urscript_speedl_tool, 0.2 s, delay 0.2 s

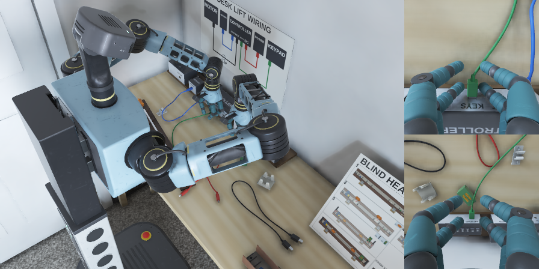R 131 992 954, 0 100 0, -60 0 80, 23, tips 19 -20 131, 19 20 131, -19 20 131, -19 -20 131. L 32 1103 1184, -4 100 -2, -60 0 80, 22, tips 18 20 131, 19 -19 131, -19 -19 131, -19 19 131. Base. Camera 1142, 0 72 69, 100 0 0

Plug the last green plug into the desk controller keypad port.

speedl(in_tool([0.000, 0.000, 0.000, 0.00, 0.00, 0.00]), a=5) # right
rq_move(202) # right
set_thumb([0.000, 0.000, 0.000]) # right
set_index([0.000, 0.000, 0.000]) # right
set_middle([0.000, 0.000, 0.000]) # right
set_ring([0.000, 0.000, 0.000]) # right
speedl(in_tool([0.000, 0.000, 0.000, 0.00, 0.00, 0.00]), a=5) # left
rq_move(207) # left
set_thumb([0.000, 0.000, 0.000]) # left
set_index([0.000, 0.000, 0.000]) # left
set_middle([0.000, 0.000, 0.000]) # left
set_ring([0.000, 0.000, 0.000]) # left
set_base([0.000, 0.000, 0.00])
